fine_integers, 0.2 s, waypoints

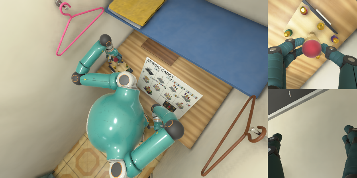R 266 -113 109, 17 -99 -1, 35 7 -93, 126, tips 0 -75 146, 12 74 147, -12 74 147. L -101 460 166, 1 -1 -100, -100 8 -1, 31, tips 0 25 145, 12 -24 146, -12 -23 146. Base. Camera 210 -32 1073, -15 28 -95, 99 11 -13
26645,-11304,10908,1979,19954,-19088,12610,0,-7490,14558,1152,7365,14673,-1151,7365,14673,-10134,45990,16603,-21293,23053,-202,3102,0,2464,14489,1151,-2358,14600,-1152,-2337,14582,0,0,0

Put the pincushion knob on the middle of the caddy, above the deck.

26662,-11270,10887,1987,19964,-19015,12610,0,-7487,14560,1151,7360,14675,-1152,7360,14675,-10139,46009,16303,-21249,23062,-154,1660,0,706,13864,1152,-963,14199,-1152,-1057,14189,-10,8,-1
